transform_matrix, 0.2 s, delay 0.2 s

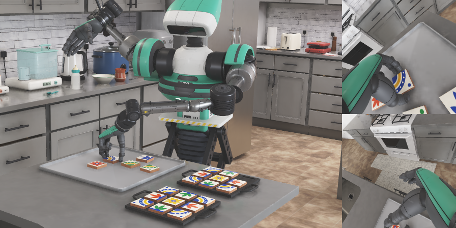R 415 -318 420, 77 23 -59, 4 -95 -31, 96, tips 15 -12 123, 21 106 124, 4 106 125, -13 107 122, -28 104 102. L 463 -139 23, 0 -1 -100, 21 98 -1, 58, tips 15 -11 124, 24 -83 126, 6 -83 126, -10 -40 66, -21 -39 59. Base. Camera 2230 836 632, -90 -38 -21, -39 92 3
right matrix: 0.634 0.037 0.773 0.415 -0.221 -0.949 0.226 -0.318 0.741 -0.314 -0.593 0.420; gripper: 0.096; thumb: 0.015 -0.012 0.123; index: 0.021 0.106 0.124; middle: 0.004 0.106 0.125; ring: -0.013 0.107 0.122; little: -0.028 0.104 0.102
left matrix: -0.977 0.215 -0.005 0.463 0.215 0.977 -0.005 -0.139 0.004 -0.006 -1.000 0.023; gripper: 0.058; thumb: 0.015 -0.011 0.124; index: 0.024 -0.083 0.126; middle: 0.006 -0.083 0.126; ring: -0.010 -0.040 0.066; little: -0.021 -0.039 0.059
base: 0.000 0.000 0.000

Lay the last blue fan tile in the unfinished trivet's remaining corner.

left matrix: -0.977 0.214 -0.004 0.463 0.214 0.977 -0.005 -0.138 0.003 -0.005 -1.000 0.021
